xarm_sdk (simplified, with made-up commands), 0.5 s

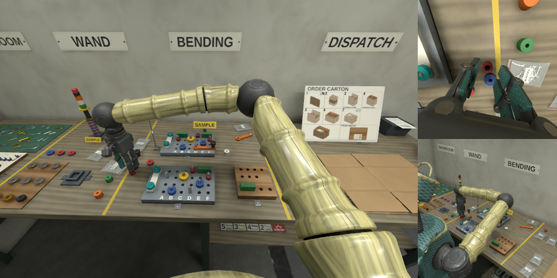R 649 250 843, 1 1 -100, 54 84 1, 37. Base. Head -9 37. Camera 136 -13 1325, 79 -12 -60, -15 -99 0
arm.set_servo_cartesian([649.4, 250.5, 842.8, 179.2, 0.4, 147.3])
arm.set_gripper_position(279)
base.move(0.0, 0.0, 0.0)
head.move(-8.6, 36.9)

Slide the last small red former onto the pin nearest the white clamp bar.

arm.set_servo_cartesian([651.0, 251.2, 815.2, 179.4, -0.1, 147.3])
